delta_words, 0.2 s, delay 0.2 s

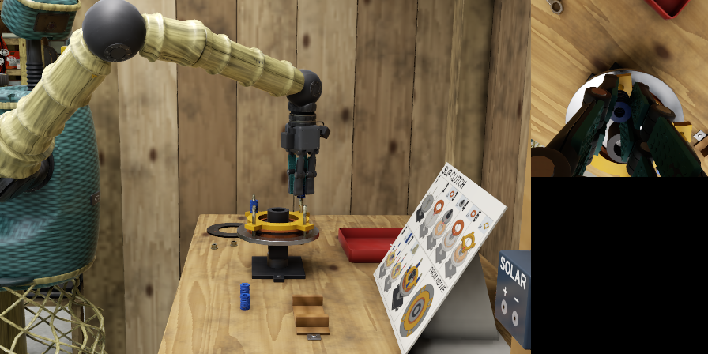R 88 327 1582, 0 100 0, 41 0 -91, 14. Base. Camera 512, 0 19 98, 100 -1 0

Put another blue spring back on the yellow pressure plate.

R down 9 near 1 tipaway 0 close 14 B500500500
